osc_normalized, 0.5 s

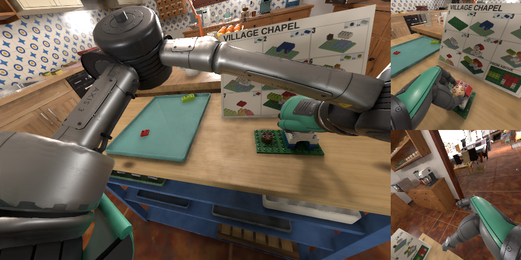R 467 -318 424, 72 43 -54, 50 -86 -1, 96, tips 15 -12 123, 21 106 124, 4 106 125, -13 107 122, -28 104 102. L 573 43 88, 56 -17 -81, -30 -95 -1, 14, tips 16 -27 124, 15 -67 125, 6 -44 63, -10 -42 56, -22 -42 51. Base. Head 38 25. Camera 212 57 346, 54 56 -63, 58 -79 -19

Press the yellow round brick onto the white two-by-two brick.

[0.000, 0.000, 0.000, 0.000, 0.000, 0.000, -1.00, 0.000, 0.000, 0.000, 0.000, 0.000, 0.000, 0.000, 0.000, 0.000, 0.000, 0.000, 0.000, 0.000, 0.000, 0.000, 0.012, 0.008, -0.015, 0.000, 0.000, 0.000, 1.00, 0.000, 0.000, 0.000, 0.000, 0.000, 0.000, 0.000, -0.006, -0.006, -0.006, -0.005, 0.001, 0.000, 0.000, 0.000, 0.000, 0.000, 0.000, 0.000, 0.000]
